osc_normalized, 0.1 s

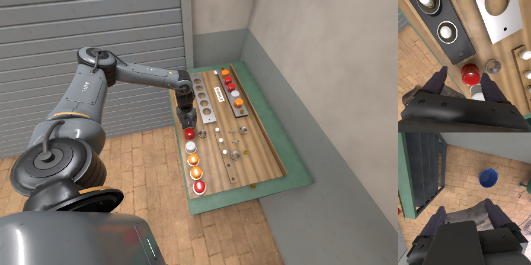R 363 -336 267, 0 0 -100, 0 -100 0, 94. L 411 480 108, 1 0 -100, 48 -88 0, 78. Base. Head 55 61. Camera 197 54 832, 27 40 -87, 82 -57 0

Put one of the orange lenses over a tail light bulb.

[0.000, 0.000, 0.000, 0.000, 0.000, 0.000, -1.00, -0.063, -0.143, 0.002, 0.001, 0.001, 0.009, -0.66, 0.000, 0.000, 0.000, 0.000, 0.000]
